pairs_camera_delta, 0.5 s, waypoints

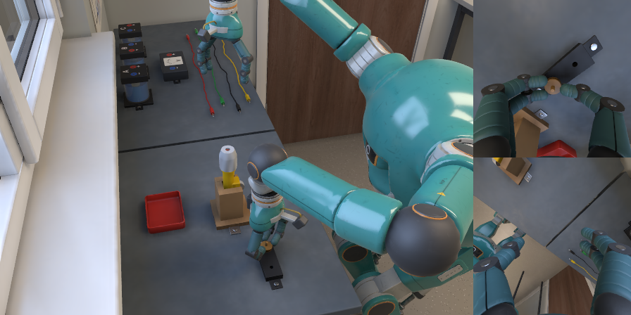R -27 -204 1083, 1 78 63, -85 -33 42, 89, tips 0 -54 145, 12 53 147, -12 53 147. L 62 189 966, 3 76 65, -54 56 -63, 16, tips 0 20 129, 12 -14 131, -12 -13 131. Base. Camera 779, -2 -78 -63

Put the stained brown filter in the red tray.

R: grip=+1 thumb thumb_x=+0 thumb_y=+0 thumb_z=+0 index index_x=+0 index_y=+0 index_z=+0 middle middle_x=+0 middle_y=+0 middle_z=+0 | L: position x=-14 y=-38 z=-31 rotation rx=+0.0 ry=-0.7 rz=+0.1 grip=-15 thumb thumb_x=+0 thumb_y=-6 thumb_z=-3 index index_x=+0 index_y=+7 index_z=-4 middle middle_x=+0 middle_y=+6 middle_z=-3
